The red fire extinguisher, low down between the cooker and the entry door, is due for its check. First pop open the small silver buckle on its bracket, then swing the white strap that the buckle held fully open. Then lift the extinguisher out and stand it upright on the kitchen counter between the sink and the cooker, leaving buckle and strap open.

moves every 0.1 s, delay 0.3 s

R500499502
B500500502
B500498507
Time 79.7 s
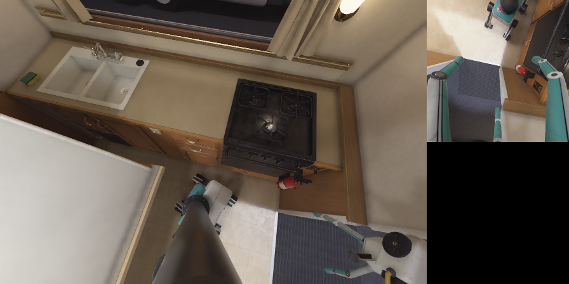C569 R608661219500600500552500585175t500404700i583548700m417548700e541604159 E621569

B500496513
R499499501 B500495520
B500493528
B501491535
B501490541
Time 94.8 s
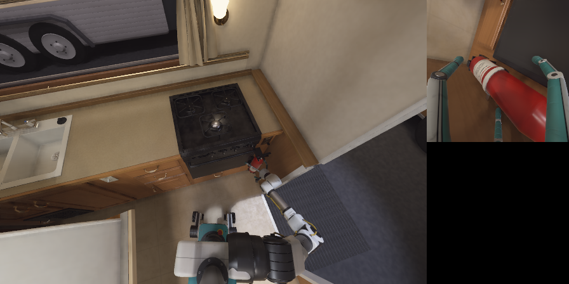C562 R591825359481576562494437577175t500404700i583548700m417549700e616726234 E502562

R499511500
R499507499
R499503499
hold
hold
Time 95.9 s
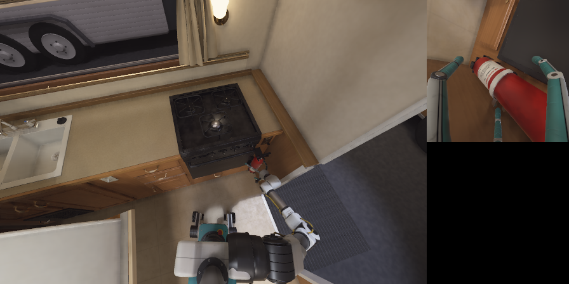C562 R592831359481576561494437577175t500404700i583548700m417548700e614728236 E502562

R491501494
R493501491
R496501488
R498501485
R499500484
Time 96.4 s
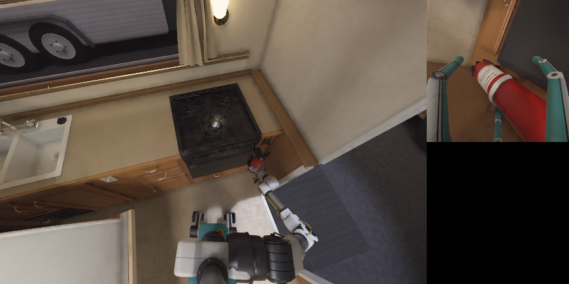C562 R589832358481577561494437577175t500404700i583548700m416549699e612730235 E502562

R499501479m500499500
R498501473
R495501468
R493499466
R490499466m501498501
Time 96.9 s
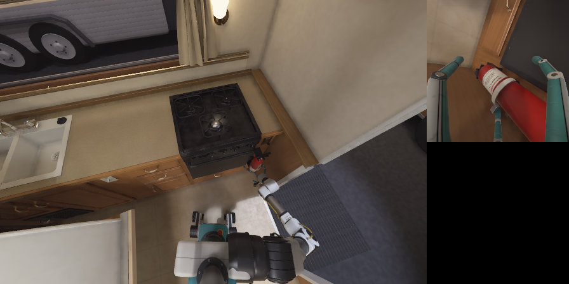C562 R588833350481577561494437577175t500404700i583548700m416549699e612730228 E502562

R487499467
R483499468
R479499470
R478499474
R478498479
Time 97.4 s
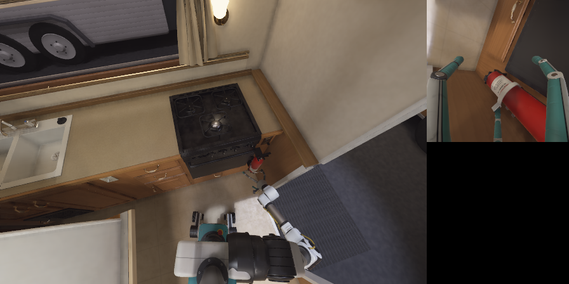C562 R585834339481577561494437577175t500404700i583548700m417548700e611731218 E502562

R480499484
R484499488
R487499491m500501500
R489499493
hold
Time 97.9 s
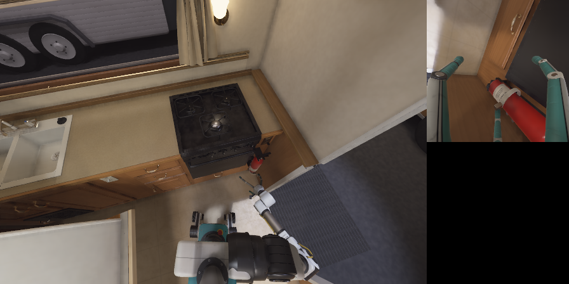C562 R577834330481577561494437577175t500404700i583548700m417548700e607733208 E502562

hold
Rm502499500
hold
Rm503498501
hold
R500498499t500503500i498499500
R503494499t500508500i493496500
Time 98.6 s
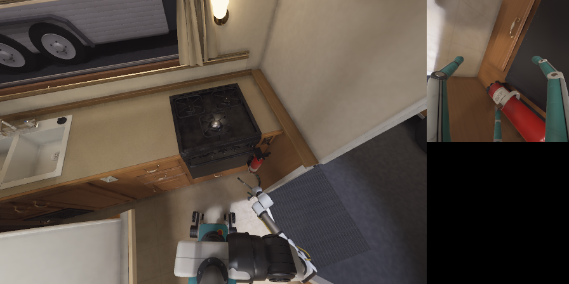C562 R574834328481577561494437577175t500404700i583548700m414549698e604734205 E502562

R508489498t500512500i490494500
R516482501500499499500t500511500i490495500m502499501
R524475504499499498500t500511500i490495500
R531469512498498497500t500511500i491495500
R535465520498497495500t500511500i491494500
R537464526497496495500t500501500i499499500m502499501
R536464531497496494500t500510501i486492501m519489504
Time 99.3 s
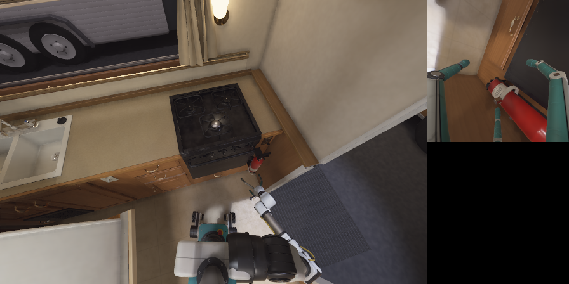C562 R579828329481577561493437577155t500422700i568539700m417548700e612728207 E502562

R530469536497496494500t500502500i499499500m501499500
R523475542498496495500t500503499i498499499m501500498
R513483546498497496500t500499499m500500497
R506490547499497496500m507496499
R500495544499498497500m509495499
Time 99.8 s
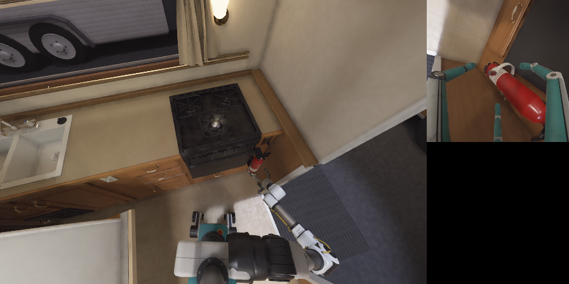C562 R593816340484580557485441579134t500433700i557533700m424543702e624717220 E502562

R496498540t500503500i497498500m510495500
R494500536t500505500i495497500m510494500
R493501532t500505500i495497500m511494500
R493501526t500505500i495497500m510494500
R494500520t500505500i495497500m510494500
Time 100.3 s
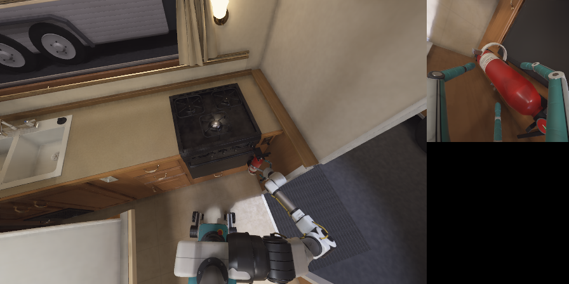C562 R595813357485582556480442579124t500435699i557533699m436537699e622719235 E502562

R495499512t500511500i486492500m512493500
R497499506t500524498i471483497m526485498
Rt500502500i498499500m504498500
Rt500495500i512507500m491505500
R499497502t500494500i514508500m489506500
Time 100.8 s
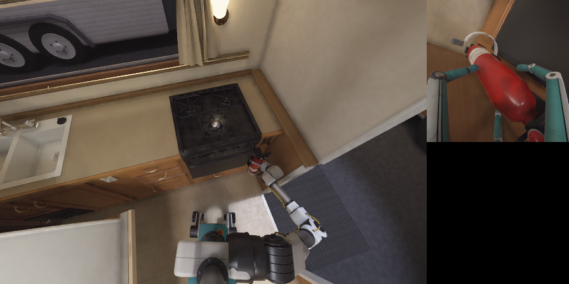C562 R593814366485582555480443579091t500446699i542525699m454526699e619722241 E502562

Rt500496500i507504500m494504500
Rt500498501m499501500
Ri499500500
R500499499t500502500m501499500
R500499498
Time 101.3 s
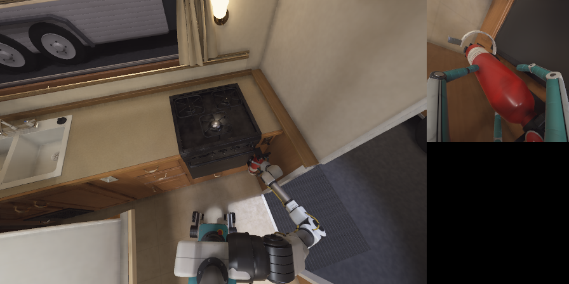C562 R593814367485582556480443579104t500440700i550529699m450529699e619722242 E502562

Rt500502500
Rt500502500
hold
Rt500501500
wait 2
Ri495497500m504497500
hold
Ri495497500m505498500
Ri495497500m505498500
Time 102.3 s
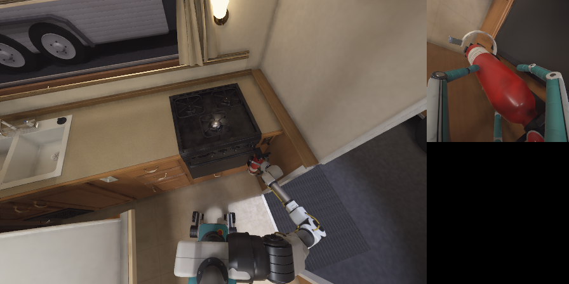C562 R593814366485582556480443579102t500443700i550529699m451528699e619722241 E502562

Rm505498500
Ri496497500m504497500
Ri496497500m504497500
Ri496497500m504497500
Ri496498500m504498500
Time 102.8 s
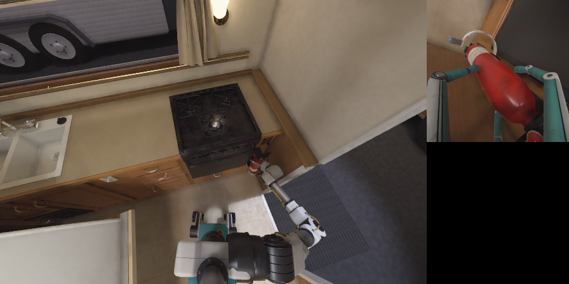C562 R593814366485582556480443579089t500443700i541524699m459524699e619722241 E502562

Ri496498500m500501500
Rt500516499i482490497m519490497
Rt500533495i463479489m538478489
Rt500545491i448470479m554469479
hold
R499496500500500499500t500540492i448470479m554468478
R500494501499500499500t500539493
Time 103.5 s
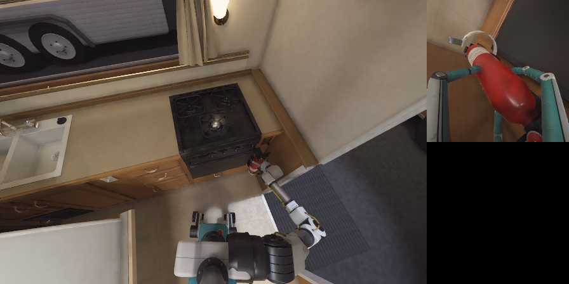C562 R593814366485582555480443580079t500448698i536521699m462522699e619722241 E502562

R500491501496500498500
R500487501494500498500
R500484500492500497500
R501483497493499497500i449474479m556472478
R502483492494499497500i449477479m556475478
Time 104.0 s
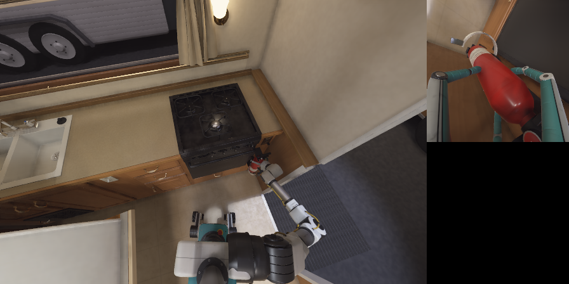C563 R593813366487585550479448583076t500449698i535518699m462520700e619721244 E502562

R504483485496500498500i447479479m554475478
R506485479496500498500t500537492i449475479m552471478
R508488474496500498500
R511485471t500532494m550466478
R513484468496500497500i446477479m549462478
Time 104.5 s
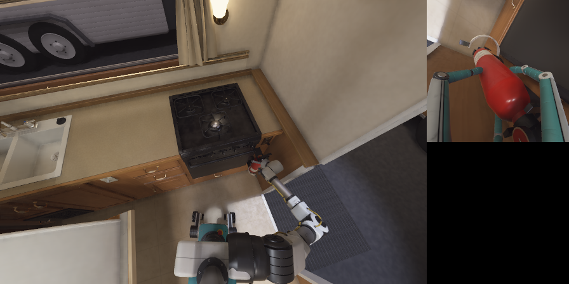C563 R593811362488589543478455587073t500455698i536516699m464524700e620718245 E502562

R517481466t500529494i447476479m550462477
R520476467t500531494i448477480m550465478
R516467473m552466477
R514457477
R508447484i448479479
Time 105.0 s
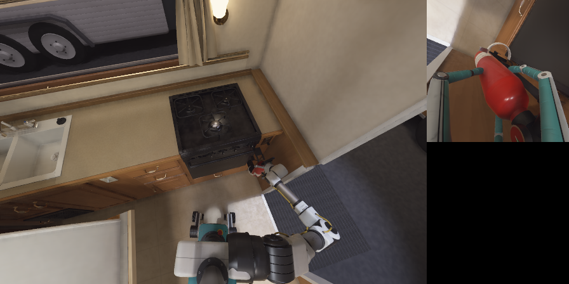C563 R598807350490591539477459588072t500456697i537513699m464526701e628710237 E502562

R503438490e521456495
R500435494e519457498
R499436496e516459499
R499445497e513465500
R499458497e509473501
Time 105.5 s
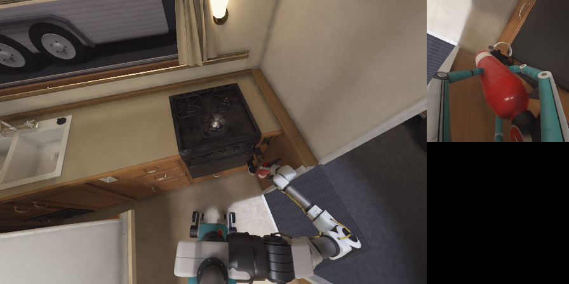C563 R602790344490592539477460589072t500456697i537513699m464526701e636695232 E502562

R499471497m550464477e506481500
R499482498e503490501
R499488498e501495501
Re501496500
hold
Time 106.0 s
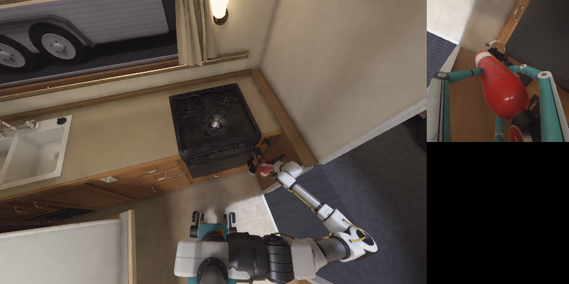C563 R602776344490592539477460589072t500456697i537513699m464526701e640686232 E502562

hold
hold
hold
hold
R498492498i447480479m550464477
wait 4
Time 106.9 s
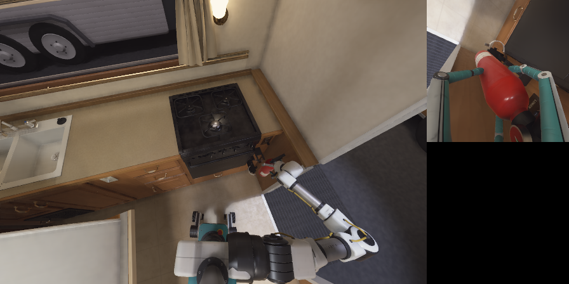C563 R602776344490592539477460589072t500456697i536513699m464526701e640686232 E502562

R499489499
R498484498
R494476497501496500500
R488469494501492500500
R479460492501486500500
R473451490500482499500
R466444488500478499500
